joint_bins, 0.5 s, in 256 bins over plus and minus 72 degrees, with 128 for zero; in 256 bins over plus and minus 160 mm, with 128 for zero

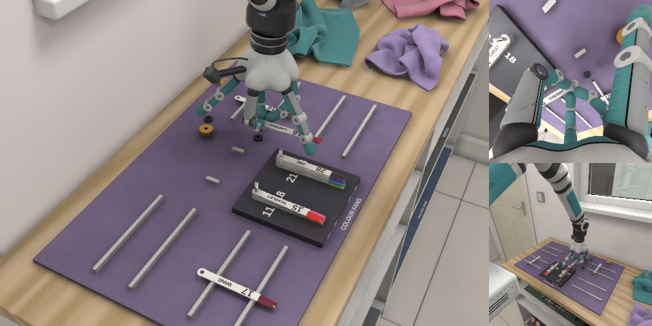R joints 10 48 99 7 33 79, 596 -76 74, 1 7 -100, -8 -99 -7, 11, tips 0 -13 133, 106 -34 135, 7 11 133, -8 12 131, -103 -34 137. Torso joints 753. Base. Camera 301 686 713, 30 -68 -67, -92 -40 1

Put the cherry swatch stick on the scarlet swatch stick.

111 121 144 137 118 137 12 128 128 128 128 128 128 128 128 128 128 128 128 128 128 128 128 128 128 128
